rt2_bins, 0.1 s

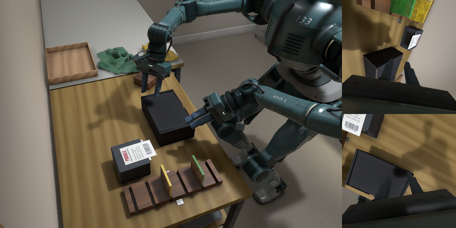R 590 -74 117, 24 16 -96, 59 -80 1, 44. L 515 116 113, 80 -22 -55, 57 3 82, 30. Base. Camera 819 634 725, -29 -66 -70, -92 38 3

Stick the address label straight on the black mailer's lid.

0 128 127 128 128 128 128 225 145 133 123 133 117 136 193 128 128 128
